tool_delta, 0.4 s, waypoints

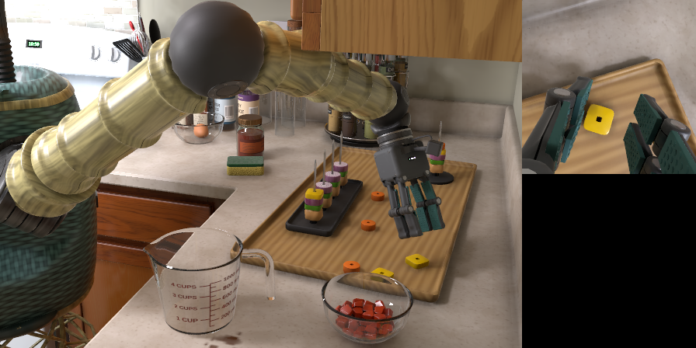R 288 486 1024, 26 87 -42, -85 0 -53, 43. Base. Camera 1490, 0 36 93, 100 0 0

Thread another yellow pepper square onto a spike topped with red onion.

R505498513499501503500 B500500500
